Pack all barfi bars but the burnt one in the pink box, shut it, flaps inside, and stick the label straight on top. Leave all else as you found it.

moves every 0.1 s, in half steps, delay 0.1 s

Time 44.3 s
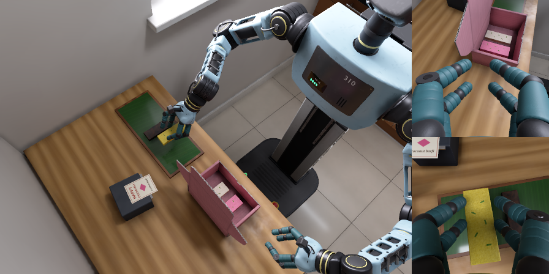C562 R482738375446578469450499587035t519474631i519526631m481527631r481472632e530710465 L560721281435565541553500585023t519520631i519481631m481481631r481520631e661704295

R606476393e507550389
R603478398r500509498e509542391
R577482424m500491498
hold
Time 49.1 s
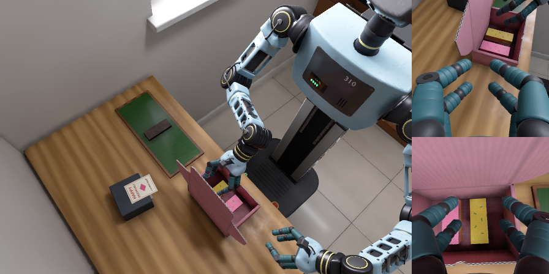C562 R519734332453576456434503575056t519464631i519536631m481535631r481465631e535719429 L560722281435564541553500585023t519520631i519481631m481481631r481520631e661704295

R477446530490450503500t500504500i500494500m500494500r500506500
R477454530490450503500t500503500i500497500m500498500r500502500
R473458533490450501500t500504499i500494499m500494499r500506499
R471458533488448501500t500503500i500497500m500498500r500503500
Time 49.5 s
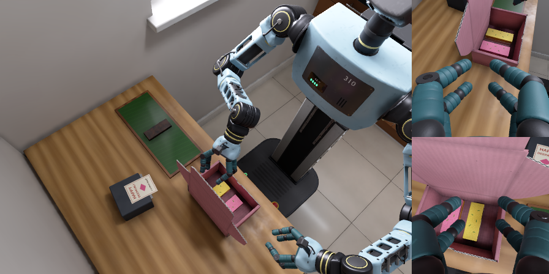C562 R515726336466573441417505555045t519469631i519530631m481530631r481470631e528716440 L560721281435564541553500585023t519520631i519481631m481481631r481520631e661704295

R471458535488448501500t500503500i500495500m500494500r500505500
R471458535488448501500t500503501i500498501m500498501r500502501
R471458533488450503500t500502500i500497500m500497500r500503500
R471458531488450501500t500508499i500489498m500490498r500511498
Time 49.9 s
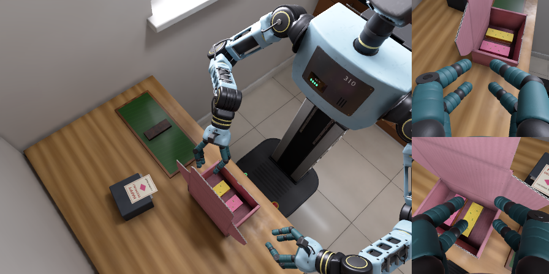C562 R511720341483570430405507531037t519472631i519525631m481525631r481474631e524710451 L560721281435564541553500585023t519520631i519481631m481481631r481520631e661704295

R471460529488450501500t500502500i500498500m500498500r500502500
R470462525488450501500t500506499i500492498m500491498r500508498
R472464521488448501500t500501500i500500501m500500501r500500501
R471464517488448501500t500505499i500492498m500492498r500507498 L498498500
